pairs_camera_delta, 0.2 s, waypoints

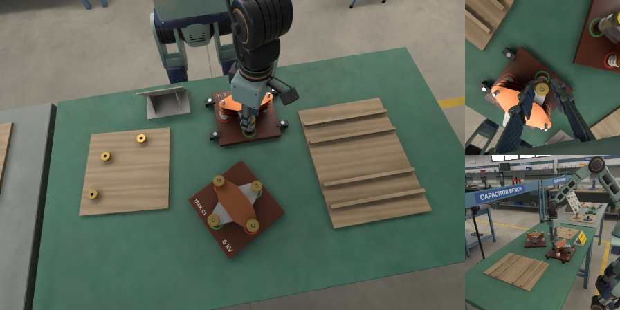R 48 -101 561, 3 33 94, -43 86 -29, 37. Base. Camera 602, -3 -33 -94

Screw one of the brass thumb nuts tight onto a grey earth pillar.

position x=+0 y=+0 z=+0 rotation rx=-0.5 ry=-10.0 rz=-27.7 | base forward=+0 left=+0 turn_left=+0.0
